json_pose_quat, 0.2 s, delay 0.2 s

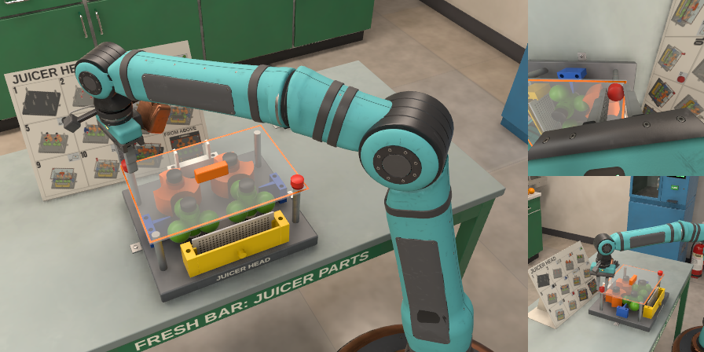R 619 450 156, 1 0 -100, 98 21 1, 27. Base. Camera -253 559 884, 66 -32 -68, -45 -89 -1
{"arm": {"position": [0.619, 0.450, 0.156], "rotation": [0.001, 0.628, 0.778, 0.004], "gripper": 0.027}, "base": [0.000, 0.000, 0.000]}

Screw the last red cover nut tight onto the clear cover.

{"arm": {"position": [0.619, 0.450, 0.155], "rotation": [0.001, 0.655, 0.755, 0.003], "gripper": 0.019}}
